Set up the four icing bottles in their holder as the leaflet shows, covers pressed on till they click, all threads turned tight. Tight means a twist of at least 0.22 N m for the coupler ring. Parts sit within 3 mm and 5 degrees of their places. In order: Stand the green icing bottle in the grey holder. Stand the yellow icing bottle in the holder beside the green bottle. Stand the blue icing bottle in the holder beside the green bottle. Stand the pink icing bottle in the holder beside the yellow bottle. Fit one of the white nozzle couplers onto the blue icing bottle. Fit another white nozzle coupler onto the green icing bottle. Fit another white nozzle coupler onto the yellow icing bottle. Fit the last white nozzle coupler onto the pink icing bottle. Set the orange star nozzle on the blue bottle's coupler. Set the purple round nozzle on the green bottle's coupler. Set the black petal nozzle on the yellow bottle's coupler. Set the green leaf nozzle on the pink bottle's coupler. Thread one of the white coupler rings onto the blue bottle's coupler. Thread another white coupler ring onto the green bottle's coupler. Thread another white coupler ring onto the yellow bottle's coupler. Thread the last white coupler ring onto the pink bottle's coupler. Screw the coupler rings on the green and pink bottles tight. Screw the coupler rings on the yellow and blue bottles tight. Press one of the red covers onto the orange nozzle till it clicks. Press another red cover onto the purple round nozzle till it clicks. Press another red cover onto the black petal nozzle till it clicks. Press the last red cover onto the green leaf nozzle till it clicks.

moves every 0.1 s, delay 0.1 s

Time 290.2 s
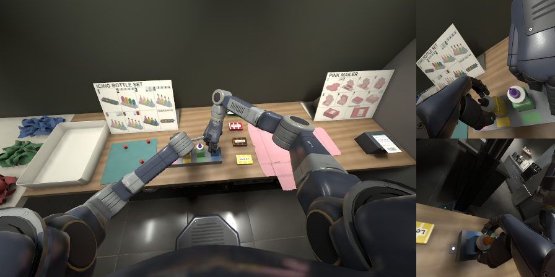C554 R507646349502600500462500408041t515519624i524575626m507575626r490540566l479539559e564583321 L470645346498600500533500406042t515482624i524425625m506425625r490460566l478461559e418617277

R500498499500501501500 L500500500m500510500
R500497499500502502500t500505500i500494500m500494500 L500499500500502499500t500495500i500505500m500505500
R500498499501502501500t500504500i500495500m500494500 L500499500500503499500t500496500i500505500m500504500
R500499498501510500500t500504500 L500499499500511500500i500502499m500502499e490497497
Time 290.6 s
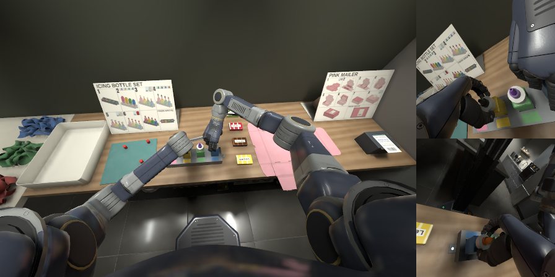C554 R507645349500600500460500408031t515524625i524569626m507569626r490540566l479539559e565584320 L470645346500600500530500405031t515477624i524431626m506431625r490460566l478461559e417617276

R500500498500531500500t501510498i499495499m500495498r500500499e527510488 L500499498500531500500t501485496i499507498m500508497r500500498l501499498e475492489
R501500499500547500500t502522494i499490497m499491496r500500497l500500498 L500500499500547500500t502474492i498511497m499513495r500500497
R501500499500553500500t504527491i498487496m499488495l501500497 L501499499500553499500t502469489i498514496m499514494l501499497e459476493
R500499499500548501500t503523493i498488497m499489496r500500497 L500499499500548499500t501471490r500500497
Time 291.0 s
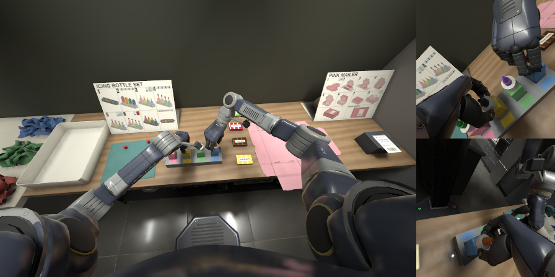C554 R507645349501600500414501449027t514526624i524567626m506568625r490540564l479539558e581591311 L470646346499600499469499405027t516474624i523432625m505433625r490460563l479460557e403611272

R500498499500533501500i498487496m500488496r500500497l501501497 L499499499500533499500t501471490i498516496m500515495r500500497l500500498
R500499499500521501500t504521494r500500497e514505487 L500499499500520499500t501473491i498515496l500500498
R500499499501516500500t504519495i498488497m500489497r500500497l500500498 L500499499500516499500t500474491i499514496m500514495r500500497l500500498
R500498499501515500500t504518495i498490497m500491497r500500497l500500498 L500499499500515500500t500477493i499512497m501511496l500499498
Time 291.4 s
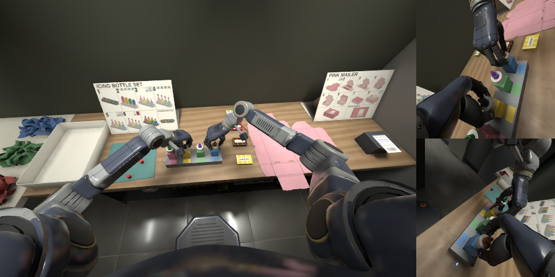C554 R507645349500600500401500486027t515526624i524567625m506567626r490540560l479540555e588594303 L470646346500600499435499424026t516475624i524433625m505434625r490460560l479460554e396604274

R500499498500515500500t503517496l500500498 L500499499500515500500t499480494i499510497m501510496r500499497l500499498
R500499499500515500500t502516496i499491498m500492497r500501498l500501498 L500499499500515500500t499482495i498509498m500509497l500499498e494488510
R500500499500518500500t502514496i499492498m499493497r500501498 L500499499500519500500t498485496i499508498m500508497r500499498l500499498
R500500499500530500500l500501499 L500500499500530500500i499507498r500499499
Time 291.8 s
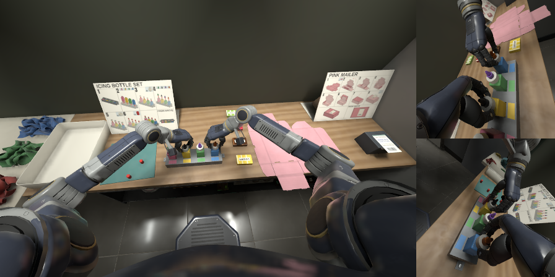C554 R507645349500600500401500511027t515525624i524567626m506567626r490541558l479540552e591597299 L470645346499600500418499442027t516475624i524433625m506434625r490459557l478459552e393599278

R501500498500541500500t502514497m500494498r499501499l500501499 L499500499500540500500t498485496r500499499
R500500498500544500500t502516496i498491498m500493498 L500499499500545500500t499484496r499499499
R500499499500545500500t503518495i498490497m500492497r500502499l500501499 L500499499500546500500t499483495i498508498m500509497r499499499
R500499500500547500500 L500500499500547500500t499482495i498509498r500499499
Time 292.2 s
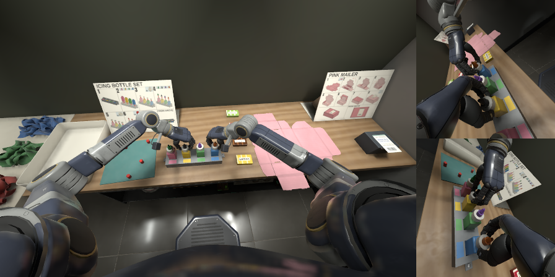C554 R507645349500600499421501562028t514525624i524567626m506567626r490541557l478541551e593602292 L470645346499600500400499495027t516475624i524433625m506433625r490458556l478458551e395594286

R500499500501551499500 L500500499500550500500e530481541
R500499499501554499500 L499499499500553500500t499481495m500510497
R500499499500555499500e456517509 L499499499500554500500
R500499499500544499500 L500499499500544500500
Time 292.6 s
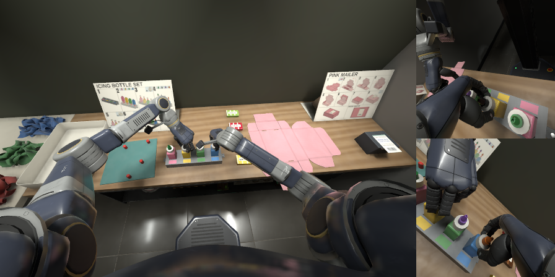C554 R507645349499600499498501600027t515525624i524567625m506567625r490543556l478542551e576616288 L470645346500600500432500574027t515475624i524433625m507433626r490457556l478458551e412585306

R500499499501522499500 L500499500500522501500
L500499499500506501500t500483495
R501500498500501499500
hold
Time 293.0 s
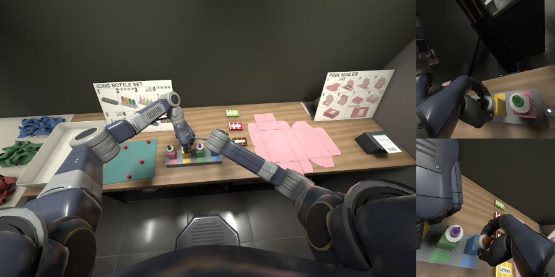C554 R507645349500600500518500598027t514525624i524567625m506567625r490543556l478542551e571616290 L470645346500600500448500586027t515475624i524433625m507433626r490457556l478458551e417583310

Rt503514497i499493499m500493498 Lt499487497i499506498m500507497
R500499500500499500500t501505499i500498499m500498499 L500499499501499500500t500496499i500502499m500502499
R500499500500495500500t500499500i500501500m500501500 L500499499501494500500t500501500i500499500m500499500
R500499499500476500500t500498500i500502500m500502500e521495494 L500500499500476500500t500502500i500498500m500498500e481506488
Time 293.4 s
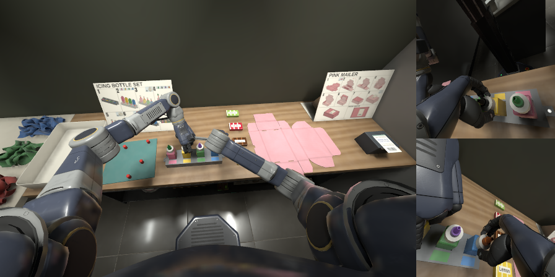C555 R507645349500600500516500599029t514524624i524567626m506568626r490543556l478542551e571616290 L470645346500600500447500585029t515476624i524432625m507433625r490457556l478458551e417583309

R500499498500456500500t500497500i500503500m500503500 L499500499500456501500t500503500i500497500m500497500
R500499498500447500500t500496500i500504500m500504500e542481495 L499499498500447501500t500504500i500496500m500496500e461518464
R500499498500446500500t500495500i500506500m500505500r500500503l500498504 L500499498500447500500i500495500m500493500r500500503l501502502
R501500498500449501500t500498500r500499504l500499503 L500500499501450499500m500495500r500501504l501503503e471516462
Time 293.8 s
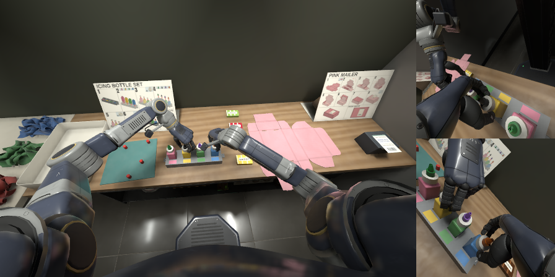C554 R507645349501600500453501588037t514520624i524571626m506572626r490543556l478542551e584612287 L470646346499600500406499535037t515480624i524428625m507428626r490457556l478458551e404588299

R501501499499453501500t501499500r500498507l501498506 L500500499501453499500m500498500r500502507l501502506
R501500500499455501500r500499504l500500503 L500499498500455500500r500501504l500501505
R500499499500455501500r499501503l500500503 L501499498500455500500r500500504e496523469
R500498499500454501500r500500502l500500502 L501499499500454500500r500500502l500500502
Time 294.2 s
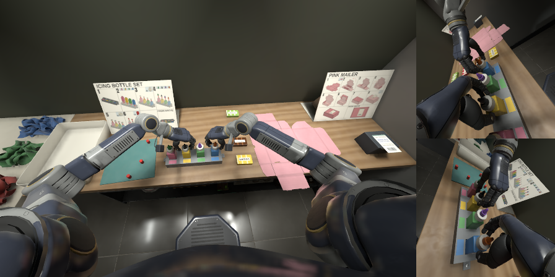C554 R507646349501600500407501536042t515518624i524575626m506575626r490541563l478540557e594598295 L470646346499600500407499464041t515481624i524425625m507425626r490459562l479461557e394595284

R499498499499453501500r500500502 L501499499500454500500r500500502l500500502
R499499499499453501500 L500500499500453500500r500500502
R500499499500450501500r500499501l501500501 L500500499500450500500
R500499499500450500500r500499501e461481533 L500499499501449501500r500501501
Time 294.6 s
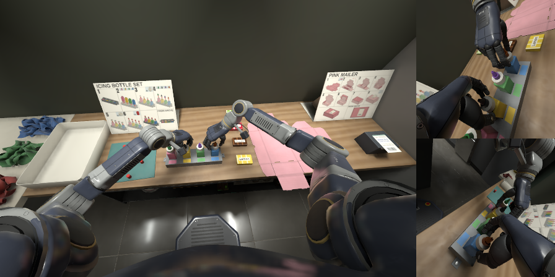C554 R507645349500600500410500456042t515518624i524575626m506575626r490541565l478540558e583590310 L470645346501600499462499408041t515482624i524425625m507425626r490459565l478461559e401610272

R499499499500467500500r500499501l500499501 L499500499501466501500
R500499499500488500500l500499501 L499501499500487501500
R501499498500498500500
hold
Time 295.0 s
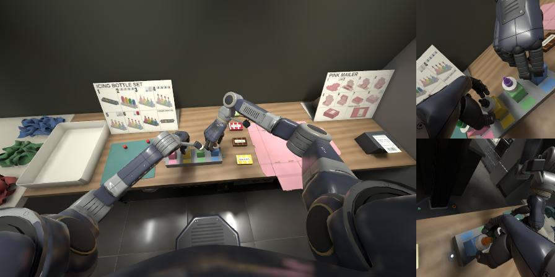C554 R507645349500600500427500431042t515518624i524575626m506575626r490540566l479539560e576587315 L470645346500600500492500400041t515482624i524425625m507425626r490460566l478461559e408615272

hold
R500500500
Rt500508500i500494500m500494500 L500500499500501500500t500495500i500505500m500506499
R500501499500501500500t500510500 L500500498500502500500
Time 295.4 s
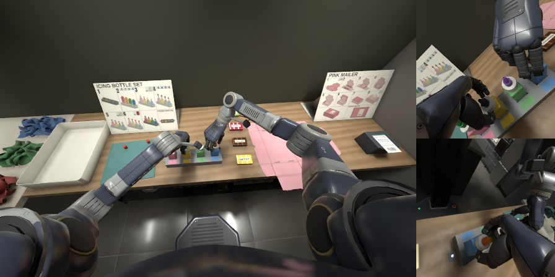C554 R507645349500600500427500431042t515518624i524575626m506575626r490540566l479539560e576587315 L470646346500600500491500400041t515481624i524425625m507425626r490460566l478461559e408615272

R500501499500502500500t500505500i500494500m500494500 L500499498500502500500t500495500m500506500
R500500499500503500500t500499500 L500499499500502500500t500496500i500505500m500505500
R500500499500504500500t501510498i499494499m500495498r500500499l500500499 L500499499500504500500t500496500m499500500
R501500499500506500500t502523493i498489497m500490496r500500497l501500497 L500500499500506500500t500495499i500502500m500502499
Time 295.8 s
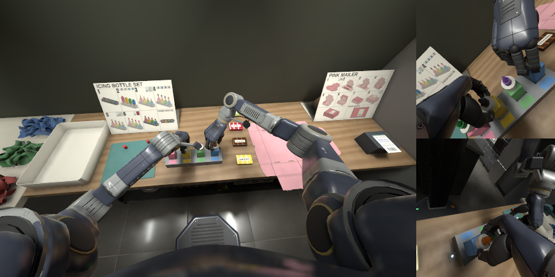C554 R507646349500600500425500434031t515523624i524569626m506568626r490540566l479539560e576587315 L470645346500600500488500401030t515477625i524432625m507432626r490460566l478461559e407614272

R501500499500513500500t503530489i498486495m499487494 L501500499500513500500t501482495i499506498m499508497r500500498l501499498
R500500499500524500500t504527491i498487496m499488495r500500497l501501497e519507487 L501500499500524500500t502478493i498509497m500511496r500500497
R500499499501531500500i498486496m499487495r500500497l501500497 L500499498500531500500t501480494l501499497
R500499499501534500500t505525492l500500498 L500499499500534500500t500480494i499510497m500511496r500500497
